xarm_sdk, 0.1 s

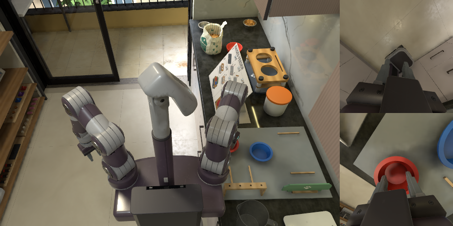R 318 -320 49, 9 -8 -99, -64 -77 0, 52. L 242 366 110, 0 0 -100, 64 -77 0, 36. Base. Camera -467 -30 1260, 64 1 -77, -3 -100 -4
right.set_servo_cartesian([318.4, -319.7, 48.7, 180.0, -6.9, -39.6])
right.set_gripper_position(470)
left.set_servo_cartesian([242.2, 366.1, 109.9, 179.8, -0.1, 39.7])
left.set_gripper_position(329)
base.move(0.0, 0.0, 0.0)

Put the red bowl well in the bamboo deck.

right.set_servo_cartesian([319.2, -320.1, 43.3, 180.0, -7.0, -39.6])
right.set_gripper_position(644)
left.set_servo_cartesian([242.0, 366.2, 109.8, 179.9, -0.2, 39.7])
base.move(-0.2, 0.0, 0.0)
